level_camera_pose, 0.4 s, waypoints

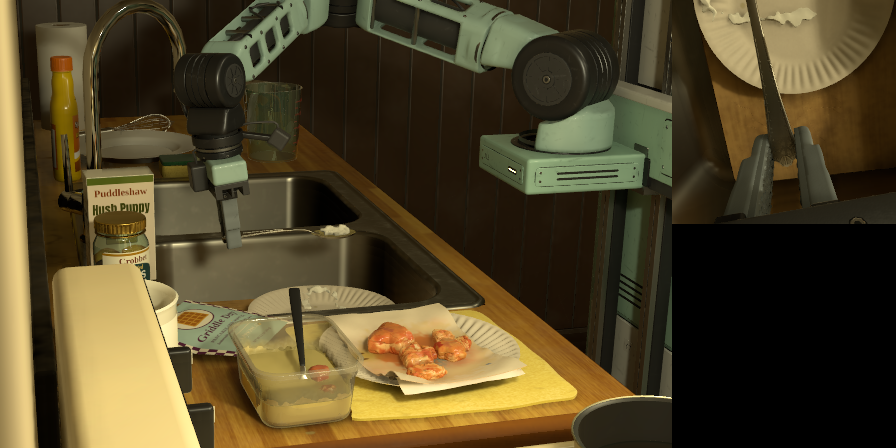R -139 457 1500, 11 99 6, 31 2 -95, 18. Camera 639, 0 28 96, 100 -2 0
R465614625511599506531502405018

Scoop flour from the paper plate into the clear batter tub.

R467604607515599499492500400000
